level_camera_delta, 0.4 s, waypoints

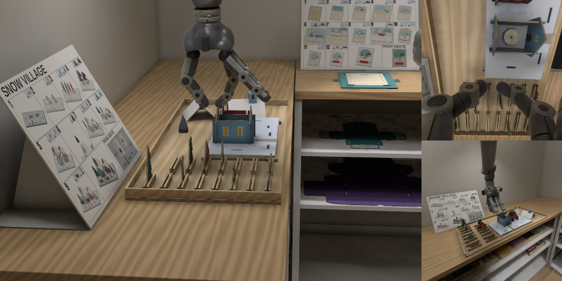R -6 388 1514, 3 100 0, 99 -3 -13, 13, tips 0 -19 176, 30 116 165, 0 17 178, -30 123 158. Base. Camera 531, -1 31 95, 100 2 0

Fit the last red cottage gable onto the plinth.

R486526407500500503501t500500500i500508493m500500499r500502498 B500500500
